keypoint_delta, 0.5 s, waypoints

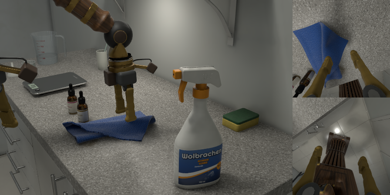R -279 284 521, 0 100 0, -19 0 -98, 100. L -64 385 830, 5 100 -4, 46 -6 -89, 52. Camera 1337, -1 38 92, 100 2 0

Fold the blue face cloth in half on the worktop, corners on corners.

R500500500500500500500500500 L554535484490504509490496509
